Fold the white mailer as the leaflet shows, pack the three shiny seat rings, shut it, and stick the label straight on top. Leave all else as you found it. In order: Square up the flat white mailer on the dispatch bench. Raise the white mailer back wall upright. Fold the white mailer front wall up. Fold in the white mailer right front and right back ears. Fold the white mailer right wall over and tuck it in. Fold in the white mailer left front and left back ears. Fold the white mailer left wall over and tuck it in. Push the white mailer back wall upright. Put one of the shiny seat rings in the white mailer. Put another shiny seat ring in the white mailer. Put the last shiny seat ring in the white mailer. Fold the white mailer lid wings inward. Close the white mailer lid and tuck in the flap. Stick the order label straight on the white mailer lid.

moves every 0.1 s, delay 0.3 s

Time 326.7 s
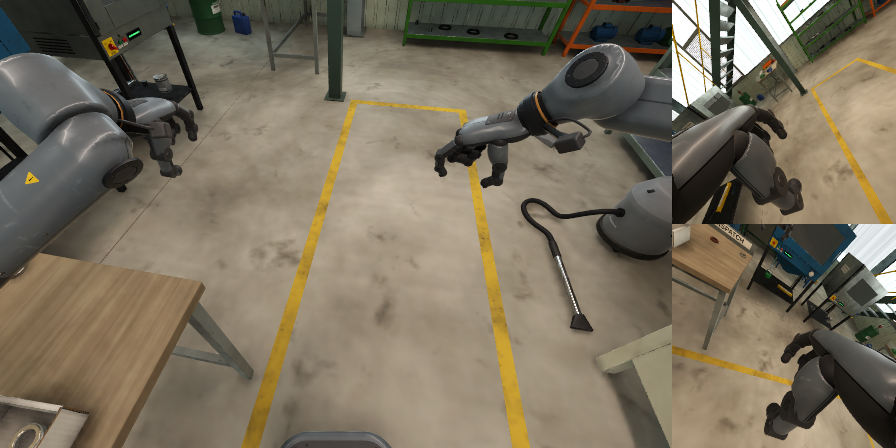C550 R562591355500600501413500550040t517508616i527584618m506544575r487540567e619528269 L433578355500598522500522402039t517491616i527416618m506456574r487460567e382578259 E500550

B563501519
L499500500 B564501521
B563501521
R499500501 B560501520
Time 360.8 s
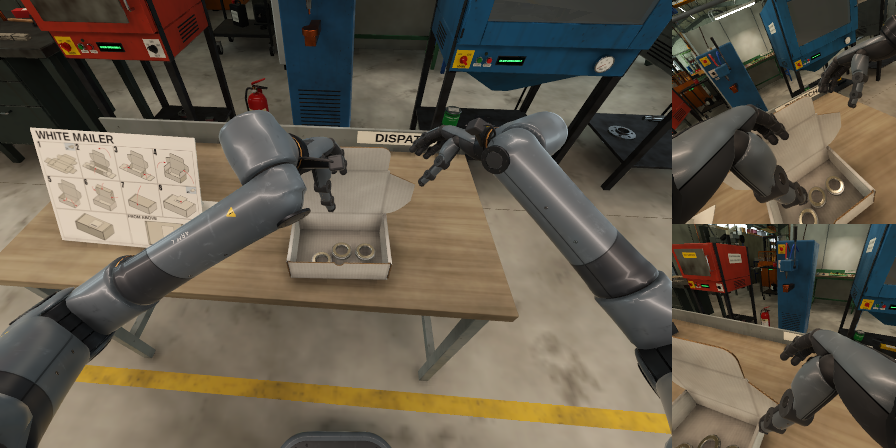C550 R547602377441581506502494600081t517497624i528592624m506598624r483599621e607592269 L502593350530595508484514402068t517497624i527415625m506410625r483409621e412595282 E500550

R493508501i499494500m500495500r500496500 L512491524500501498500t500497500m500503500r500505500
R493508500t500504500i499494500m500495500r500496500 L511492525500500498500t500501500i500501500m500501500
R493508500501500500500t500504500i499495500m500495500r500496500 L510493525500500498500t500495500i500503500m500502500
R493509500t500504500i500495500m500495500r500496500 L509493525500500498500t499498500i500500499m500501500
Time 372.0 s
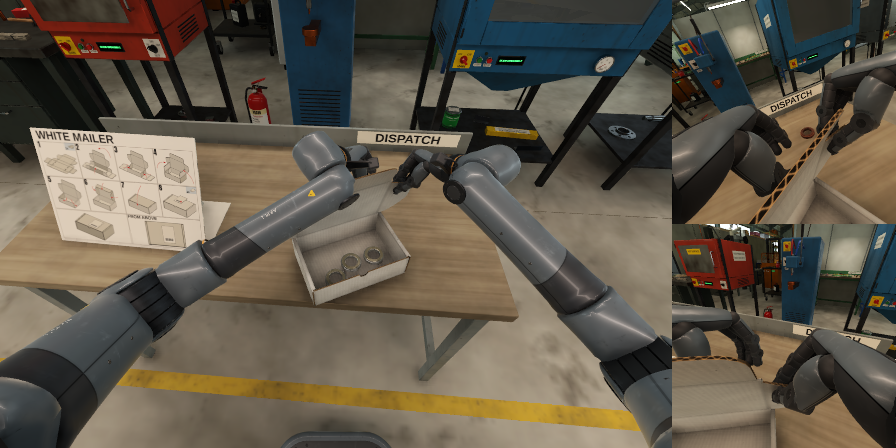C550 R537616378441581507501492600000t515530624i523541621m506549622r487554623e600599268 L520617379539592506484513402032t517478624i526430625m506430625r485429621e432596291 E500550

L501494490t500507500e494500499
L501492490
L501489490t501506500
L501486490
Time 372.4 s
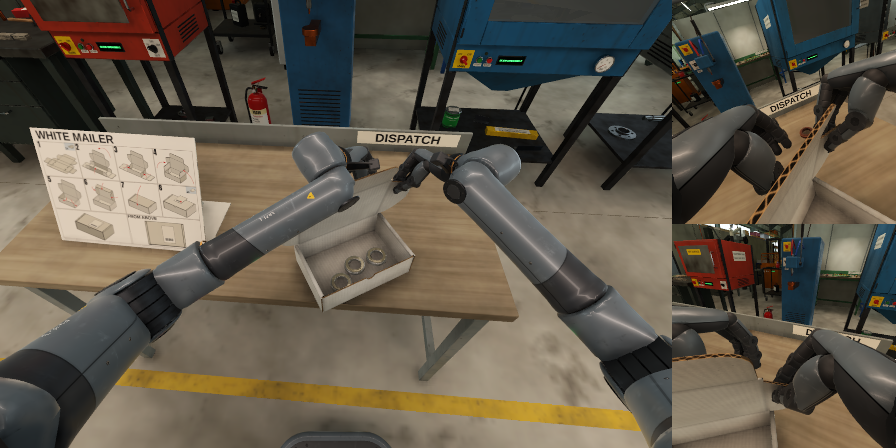C550 R537616378441580507501492600000t515530624i523542621m506549622r487554623e600599268 L520616377539592507484514402031t516478624i526430625m506430625r485429621e432596290 E500550

L501484490t502504500
Rt506521494i499492496r501493497 L501481491
Rt502506499i500498499m500499500r500498499 L502474493t503504500
Rt500499500i500501500m500501500r500501500 L497470496t503503501
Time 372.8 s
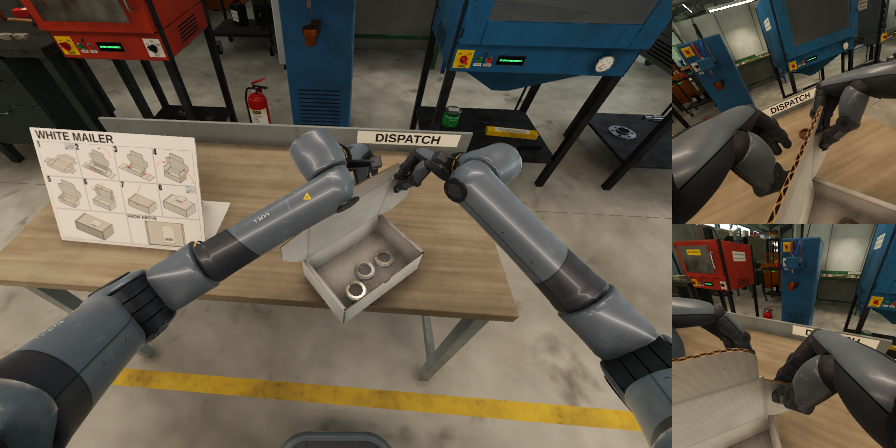C550 R537616378441580507501492600000t515530624i523542621m506549622r487554623e600598268 L520612373539592507484514402032t515479624i526430625m506430625r485429621e430596290 E500550

Rt500499500i500502500m500502500r500502500 L477474501498499498500t503502501
Rt501499500i500503501m500502500r500502500 L457482505496498497500t502500501
Rt501498500i500503500m500503500r500502499 L446487506495497497500t500496500
R500500500t502496499i501510501m500507501r500504500 L445490506495497497500t499496499e469493490
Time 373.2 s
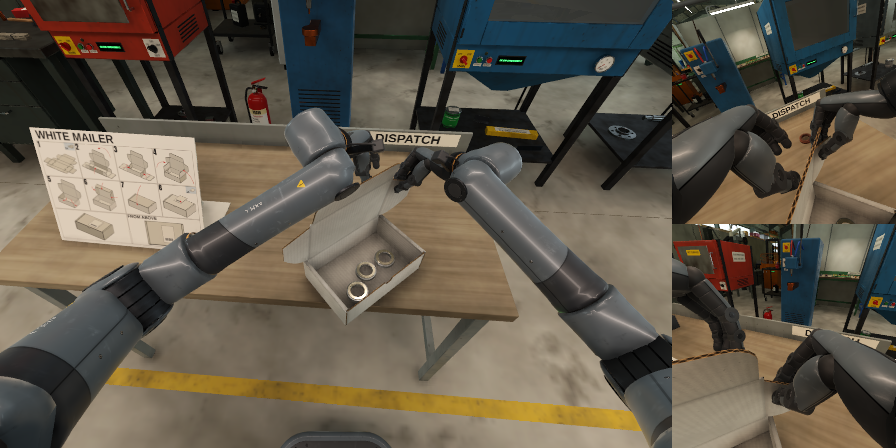C550 R537615378441580508502492600003t514528624i523544622m506551622r487556624e600598269 L516600371540592506485513402035t518481624i526430625m506430625r485429621e426594291 E500550

R504501500500500499500t503493499i501515502m500513502r499513497 L446494507495497497500
R508503499500500498500i501514502m500512502r499512497 L447499507495496497500
R510504499500500497500t501499500i501514502r499510496 L447503507496496496500t499499500
R510503500t500504500m500504501 L447506507497496496500
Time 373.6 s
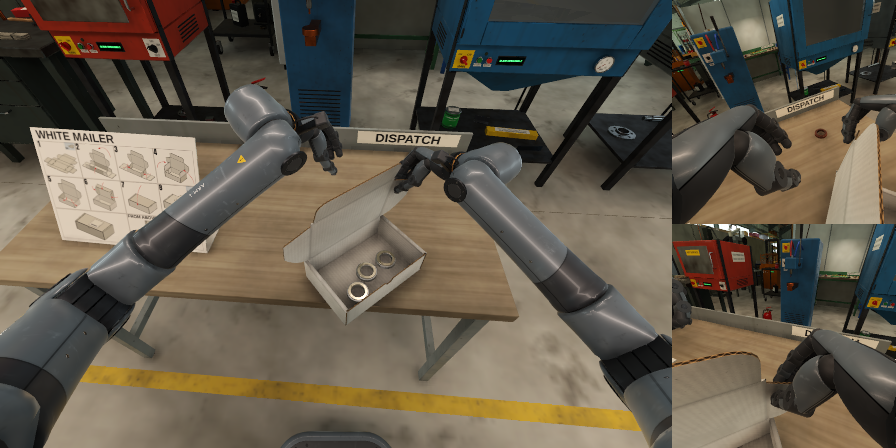C550 R538616378442581508502491600015t515524624i524552623m506558623r486563623e601598269 L494596374544590501490507401031t517477624i526430625m506430625r485429621e414592287 E500550

R509503500500500498500t500505500r500499500 L449511507499496497500
R509503500500501497500t500504500m500501500r500496501 L451516507501497497500
R509503500499501497500i500501500m500501500 L456525507503498496500
R508503500r500497501 L463529506505499496500
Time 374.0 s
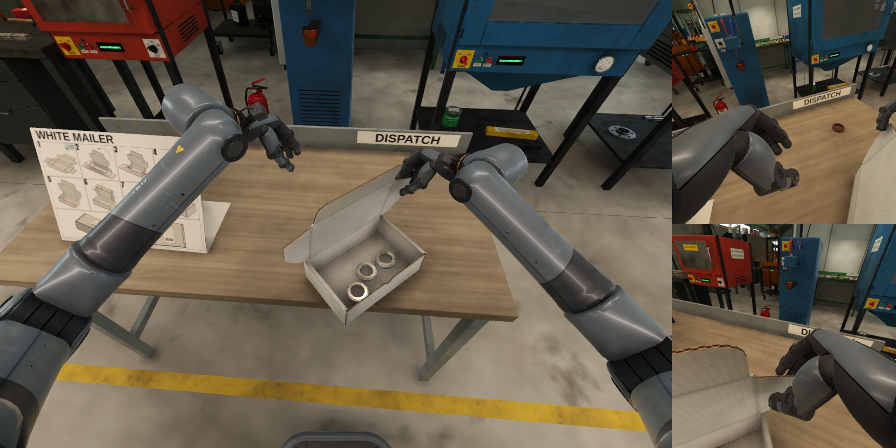C550 R541617378444582508501491600026t517524623i525565625m506566625r485572619e602598268 L474598376548587500495503400030t517477623i526430625m506430625r485429621e406592281 E500550

R505502500500500499500 L479520503504499498500
hold
Rm500499500 L500500500
hold
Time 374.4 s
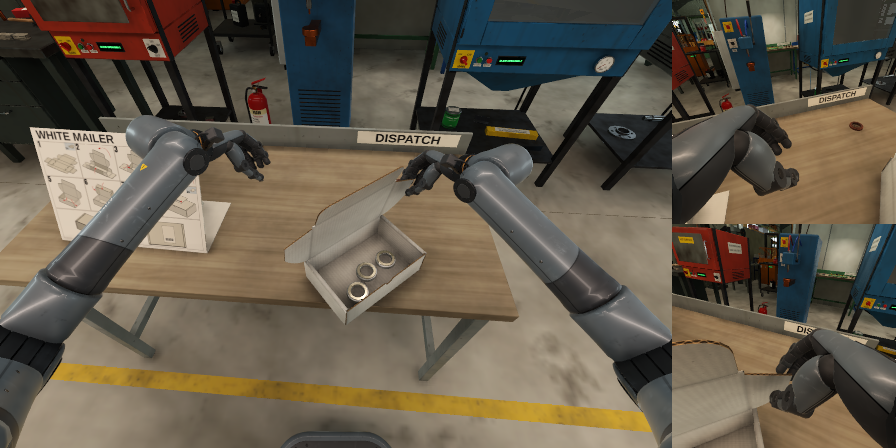C550 R545618378447584508502492600025t517526623i525567625m506568625r486568621e603597267 L457608379553584505498508400030t516477624i526430625m506430625r485429621e400595271 E500550

R503497499t500496500i500504500m500503500r500503500 L500499499
R513486495500499499500t500494500i501506500m500506500r499506500 L501496496501500499500
R524478489501497497500 L501494493503500499500
R529485481501494495500i500503500m500503500r500503500 L502492492504500499500
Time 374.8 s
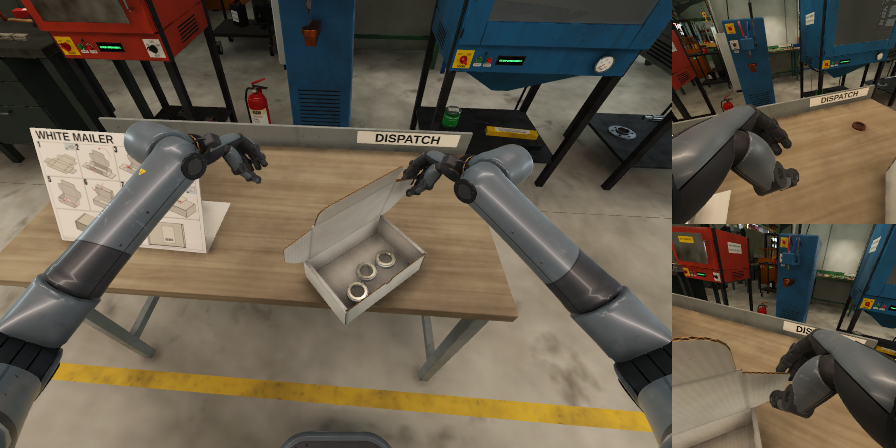C550 R545618378447584508502492600025t517526624i525567625m506568625r486568621e603597267 L456608379553585506498508400030t516477624i526430625m506430625r485429621e400596270 E500550

R527500474501492493500 L502492492503500499500
R517511469501490492500 L501492492503500498500
R504517465501489491500 L500493493503500498500
R492519463502489490500 L500494493503500498500
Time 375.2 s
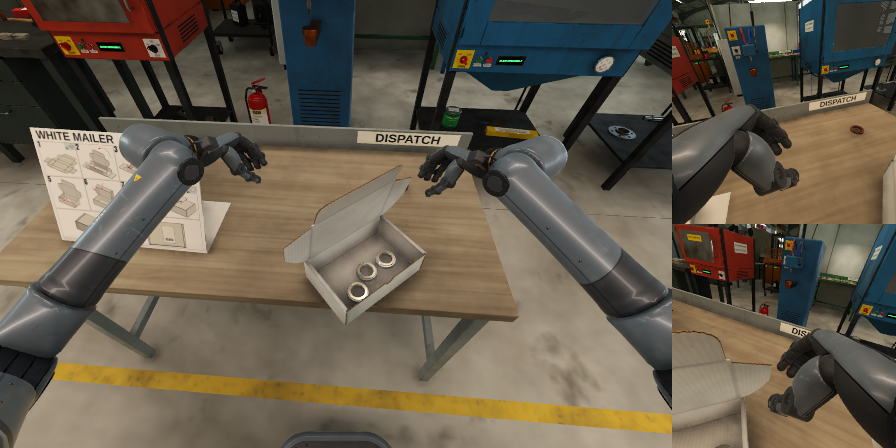C550 R555613373451587506495491599036t517521623i526573625m506573625r485573621e609592263 L457606377554583510498512401030t516477624i526430625m506430625r485429621e399596267 E500550

R483520461502489490500 L500493493503500498500
R478521461501489490500 L501493492503500498500
R475521462501489490500 L501492492503500499500
R471520463501490490500 L501493492503500499500
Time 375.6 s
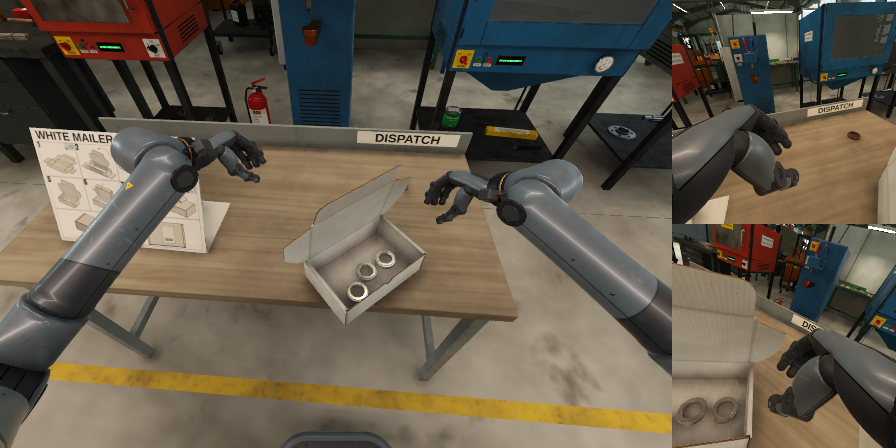C550 R556620357463593502479490597036t517521623i526573625m506573625r485573621e616590252 L457603374557581513499517401030t516477624i526430625m506430625r485429621e398598264 E500550

R467517466501490491500 L501494494503500499500
R463515468501489491500 L500496496502500499500
R460514470501489491500
R460513471502489491500
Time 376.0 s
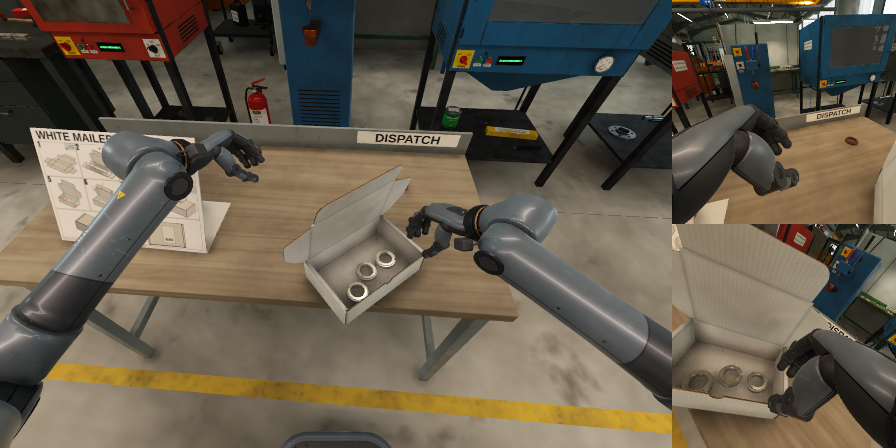C550 R545629341477597499462492592036t517521623i526573625m506573625r485573621e617591245 L458600371558580517499522402030t516477624i526430625m506430625r485429621e397599260 E500550

R463511474502490492500
R478506485501494495500
R493502495
hold
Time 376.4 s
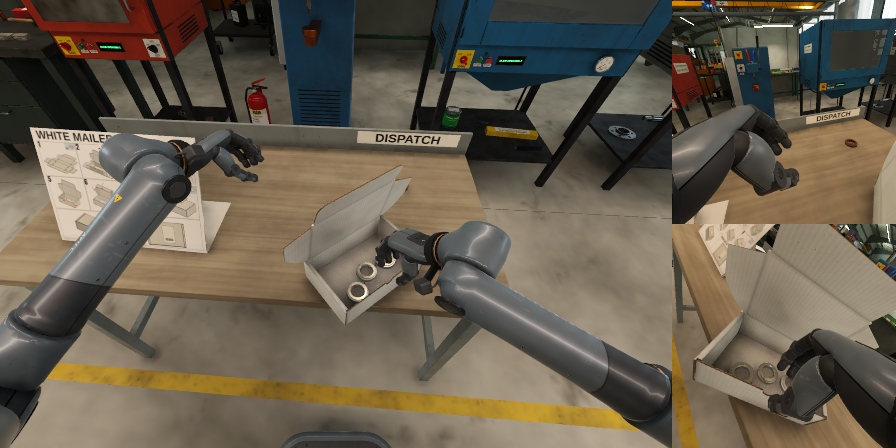C550 R529635328491600499447496585036t517521623i526573625m506573625r485573621e613596246 L458599370559579518500523403030t516477624i526430625m506430625r485429621e397599259 E500550

hold
hold
R498501499500500499500 L500500500
R488508492500497496500
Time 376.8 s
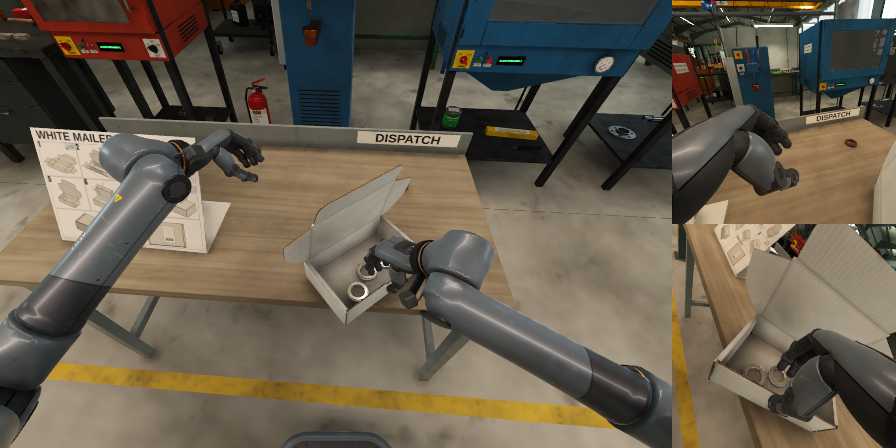C550 R525636325494600500444497583036t517521623i526573625m506573625r485573621e610598247 L458599370559579518500523403030t516477624i526430625m506430625r485429621e397599259 E500550

R479517485501494494500t500503500i500497500m500497500r500497500
R481523487501495496500t500504500i500498500m500499500
R489527492t501509498i500495499m500497499r501494500
R496526496t500504500i500496500m500495500
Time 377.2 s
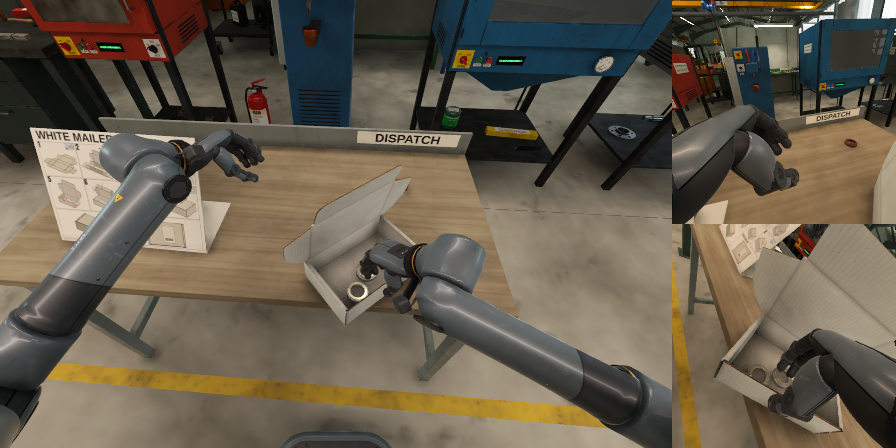C550 R521639322499600500441499580035t517521623i526573625m506573625r485573621e608601249 L458599370559579518500523403030t516477624i526430625m506430625r485429621e397599259 E500550

R500522498t500503500i500496500r500495500
R500512500i500497500m500495500r501494500
Rt500502501i500496500m500495500
Rt500503500i500496500m500495500r501494500
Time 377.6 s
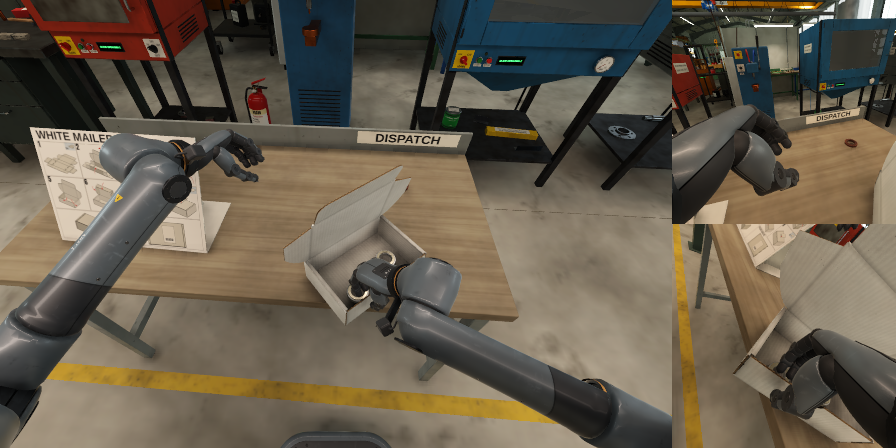C550 R518649320500600500439500579025t517527623i525568624m506569625r486567621e605604247 L458599370559579518500523403030t516477624i526430625m506430625r485429621e397599259 E500550

Rt500504500i500496500m500495500r501494500
Rt500505500i500496500m500495500r501494500
Ri500496500m500495500r501494500
Rt500504500i500496500m500495500r501494500
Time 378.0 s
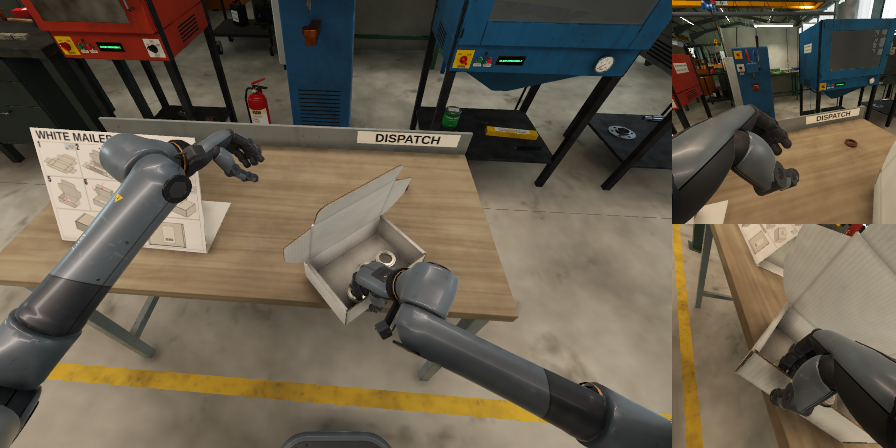C550 R518651320500600500439500579018t517529624i525564624m506563625r486561621e605605246 L458599370559579518500523403030t516477624i526430625m506430625r485429621e397599259 E500550

Rt500505500i500496500m500495500
Rt500505500i500496500m500495500r500499499
Rt500505500i500495500m500495500
Rt500505500i500495500m500499500
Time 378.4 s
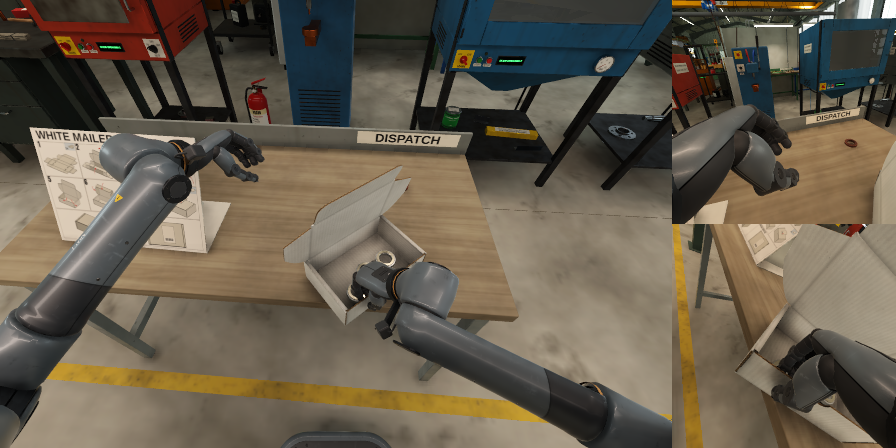C550 R518651320500600500439499579006t517535624i525559625m506556625r487554622e605605246 L458599370559579518500523403030t516477624i526430625m506430625r485429621e397599259 E500550

Rt499500500i500495500
R499500500t501511496i500495498m500495497r500498499
R493500504500505500500t502521491i499490495m500491496r500497499
R485500508500509500500t504529487i499487493m500490495r500496498
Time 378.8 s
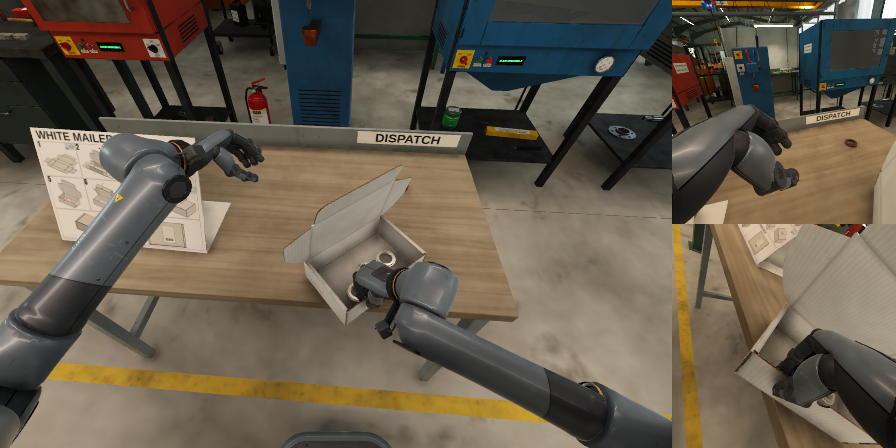C550 R518651320500600500439499579000t517538624i524554625m506555626r487555621e605605246 L458599370559579518500523403030t516477624i526430625m506430625r485429621e397599259 E500550

R481500510500511500500t504528487
R480500511500511500500m500490495
R480499511500511500500
R481499512500511500500
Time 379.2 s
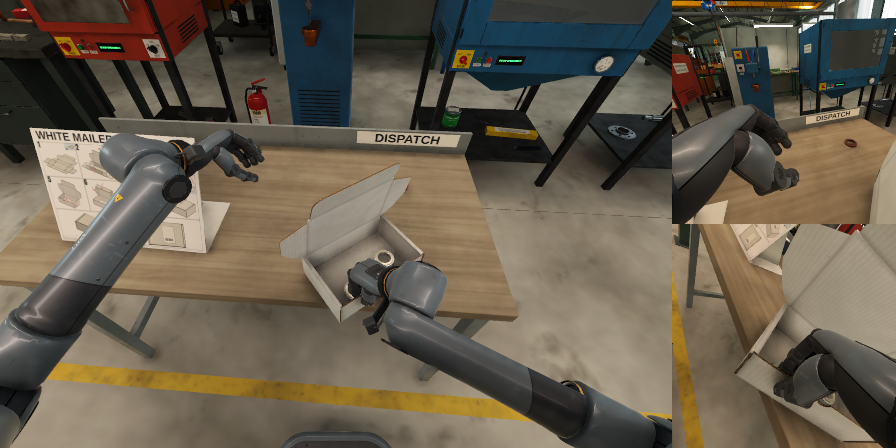C550 R513651323500600500448500585000t516539623i524553624m506553625r487554621e598609248 L458599370559579518500523403030t516477624i526430625m506430625r485429621e397599259 E500550

R482499512500512500500
R482499512500511500500
R481499512501511500500
R482499513501511500500
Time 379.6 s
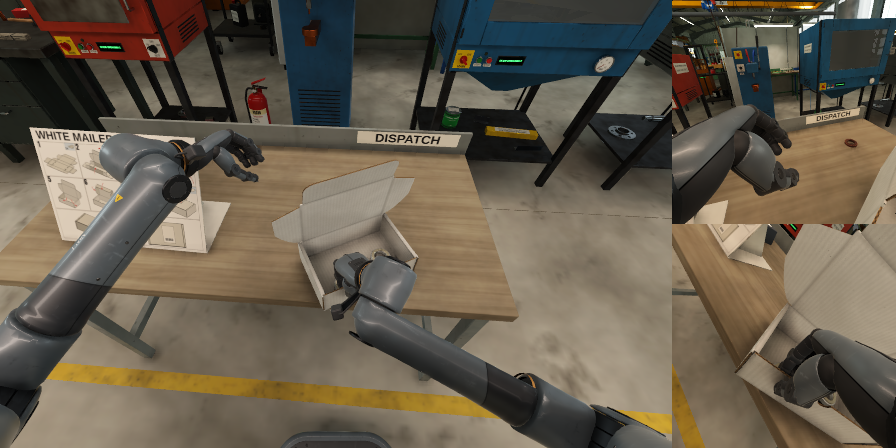C550 R506651327500600500460500592000t516540623i524553624m506553625r487554620e589614251 L458599370559579518500523403030t516477624i526430625m506430625r485429621e397599259 E500550

R482499513500511500500
R483499514500511500500
R483499514500511500500
R483499514500511500500e476499514
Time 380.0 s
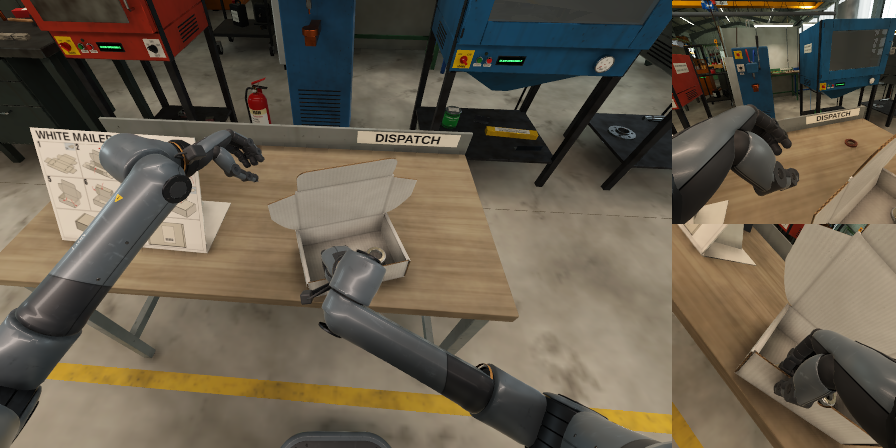C550 R498651332500600500476500597000t516540623i524553624m506553625r487554620e578617255 L458599370559579518500523403030t516477624i526430625m506430625r485429621e397599259 E500550

R483499514500512500500e480496519
R484499513501511500500e485493522
R490499508t506527488i499487494r500497499e492495514
R497499503500502501500e497498505
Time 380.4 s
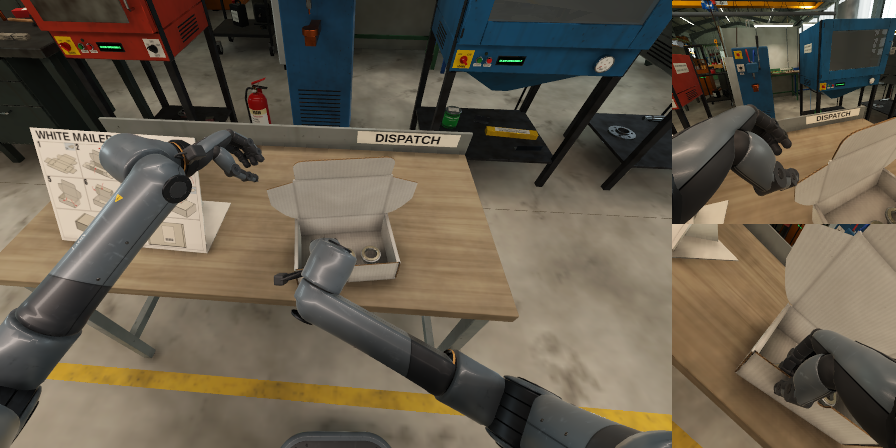C550 R491651338500600500492500600000t516540623i524553624m506553625r487554620e566618261 L458599370559579518500523403030t516477624i526430625m506430625r485429621e397599259 E500550

hold
hold
Rt504521491i499490495m500492496r500498499
Rt501507498i500496499m500497499r500499500
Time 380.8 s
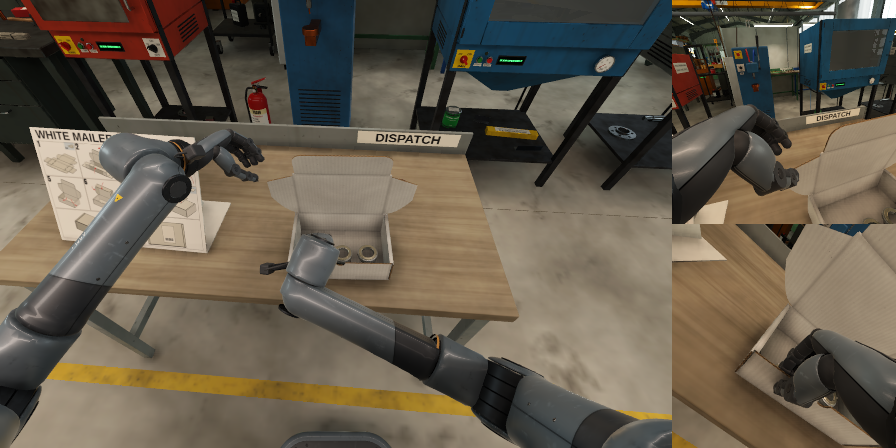C550 R488651341500600500500500600000t517540623i524553624m506553625r487554621e562616267 L458599370559579518500523403030t516477624i526430625m506430625r485429621e397599259 E500550

Rt500499500i500501500m500501500r500501500
Rt500499500i500501500m500501500r500502500
Rt500498500i500502500m500502500r500502500
Rt500498500i500502500m500502500r500503500
Rt500495500i501506500m500508500r499506500
